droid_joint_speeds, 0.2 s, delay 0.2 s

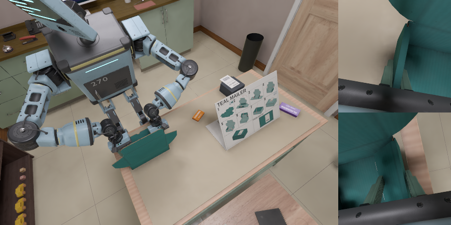R joints 109 29 -114 112 55 -63 98, 467 -95 65, 33 8 -94, -4 -99 -10, 47. L joints 89 33 -100 110 35 -74 89, 482 117 27, 46 0 -89, -2 -100 -1, 9. Torso joints 442. Base. Camera 948 -18 917, -56 24 -79, 50 86 -10

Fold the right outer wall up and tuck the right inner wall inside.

[-0.17, -0.12, -0.12, -0.03, -0.69, -0.22, 0.39, 0.65, 0.00, 0.00, 0.00, 0.00, 0.00, 0.00, 0.00, 1.00, 0.000, 0.000, 0.000, 0.00]
